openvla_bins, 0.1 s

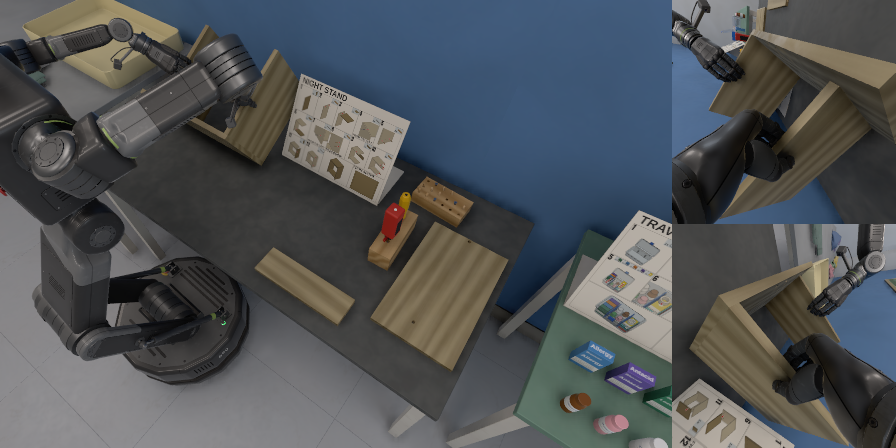R -273 -381 1214, 36 1 93, -88 -31 35, 10, tips 16 33 125, 23 59 126, 4 57 125, -12 54 121, -28 55 109. L -536 -530 1357, 37 2 93, -74 -60 31, 10, tips 15 -34 124, 21 -60 126, 4 -58 125, -12 -56 121, -28 -55 110. Base. Camera 1050, 0 -56 -83

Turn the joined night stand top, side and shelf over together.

136 120 137 124 127 129 0 128 128 128 128 128 128 128 128 128 128 128 128 128 128 128 135 122 137 124 124 129 0 128 128 128 128 128 128 128 128 128 128 128 128 128 128 128 128 128 128
